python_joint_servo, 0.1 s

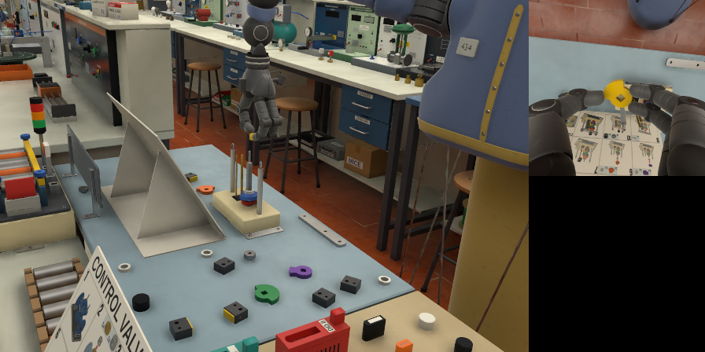R joints 115 55 -117 128 -77 7 69, 590 -313 175, 0 0 -100, -3 100 0, 36, tips 0 -30 159, 15 28 160, -15 29 160. Torso joints 692. Base. Camera 1208 801 567, -47 -80 -37, -87 49 3
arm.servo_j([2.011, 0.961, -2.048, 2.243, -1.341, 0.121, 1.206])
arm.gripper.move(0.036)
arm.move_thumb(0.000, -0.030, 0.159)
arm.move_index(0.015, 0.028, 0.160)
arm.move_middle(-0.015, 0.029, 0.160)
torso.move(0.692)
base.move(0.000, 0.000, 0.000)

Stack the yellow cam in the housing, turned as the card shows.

arm.servo_j([2.033, 0.859, -2.018, 2.197, -1.337, 0.193, 0.973])
arm.gripper.move(0.021)
arm.move_thumb(0.000, -0.023, 0.156)
arm.move_index(0.015, 0.021, 0.158)
arm.move_middle(-0.015, 0.023, 0.158)
